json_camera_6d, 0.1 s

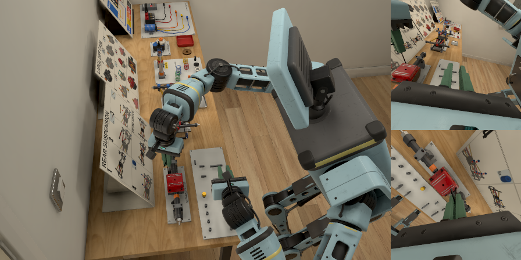R -99 115 1258, 0 68 73, -96 -21 19, 2. L 96 135 1189, -13 -50 85, 99 -9 10, 16. Base. Camera 1147, 0 -68 -73
{"right": {"position": [-0.099, 0.115, 1.258], "rotation": [-0.281, 0.701, -0.655, -0.960, -0.208, 0.189], "gripper": 0.002}, "left": {"position": [0.096, 0.135, 1.189], "rotation": [-0.026, -0.859, -0.511, 0.992, -0.088, 0.096], "gripper": 0.016}, "base": [0.000, 0.000, 0.000]}

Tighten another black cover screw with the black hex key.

{"right": {"position": [-0.100, 0.113, 1.256], "rotation": [0.011, 0.731, -0.682, -1.000, 0.005, -0.011], "gripper": 0.000}, "left": {"position": [0.096, 0.135, 1.189], "rotation": [-0.026, -0.859, -0.511, 0.992, -0.087, 0.096], "gripper": 0.016}, "base": [0.000, 0.000, 0.000]}
